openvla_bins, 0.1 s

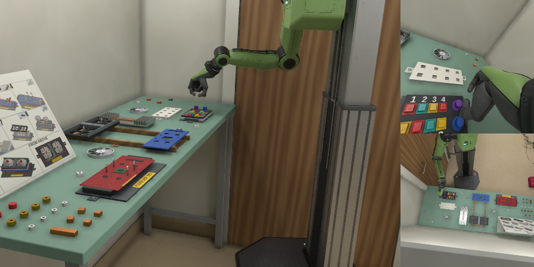R -15 -164 1896, -11 97 23, -71 -24 66, 9, tips 17 30 107, 17 64 108, 6 43 74, -10 40 66. Base. Camera 454, 3 -96 -28

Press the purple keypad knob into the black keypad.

127 135 129 128 127 127 12 128 128 128 128 127 128 128 128 128 128 128 128 128 128 128
